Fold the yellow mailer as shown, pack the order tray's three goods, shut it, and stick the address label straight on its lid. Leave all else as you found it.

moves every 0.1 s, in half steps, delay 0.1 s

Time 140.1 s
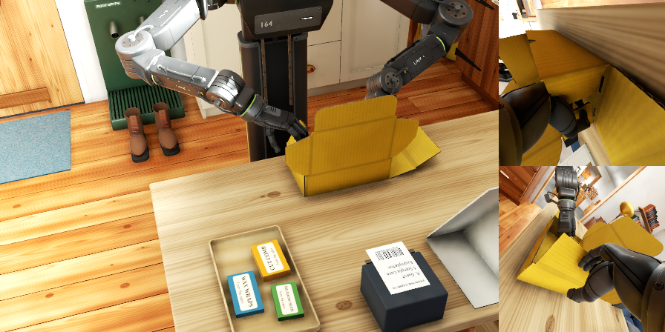C538 R513696518520596482598479500043t513511605i518566605m504568605r489568602l477570591e424657568 L566718525534563430594481529000t513469591i516457592m505461551r491465546l482465543e626667610

R532514504462474518500i500504500e525488483
R530520505461474516500
R528530503459478515500i500506501
R523540503457480512500i500506501
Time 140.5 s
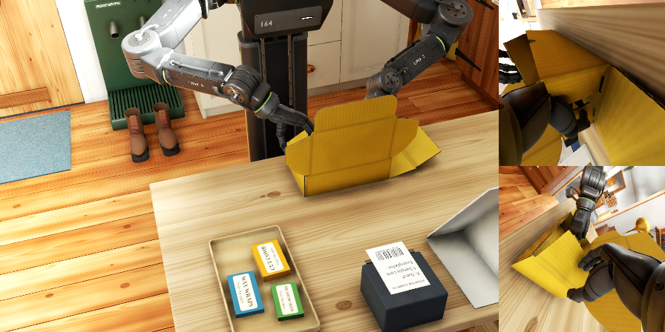C538 R518698518514592464598492519043t513511605i517565605m504568605r489568602l477570591e427655566 L566718525534563430594481529000t513469591i516457592m505461551r491465546l482465543e626667610

R514552503455486506500i500506501
R506562504457490501500
R493564505471496499500
R485560504491500499500i501500500
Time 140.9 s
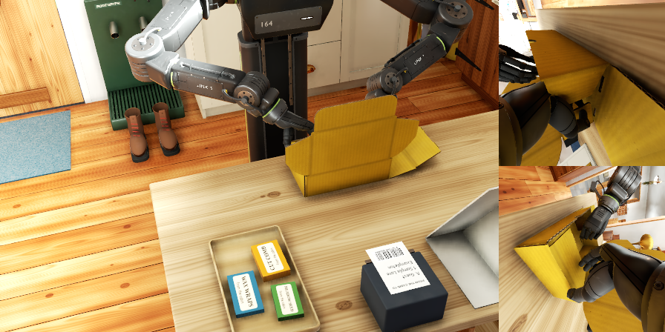C538 R521707517515581443596501527046t513511605i517571606m504568605r489568602l477570591e427660567 L566718526534563430594481529000t513469591i516457592m505461551r491465546l482465543e626667610

R481552506512502503500
R481542506527502506500i501498499
R487524505524502505500i501497499
Ri501496500
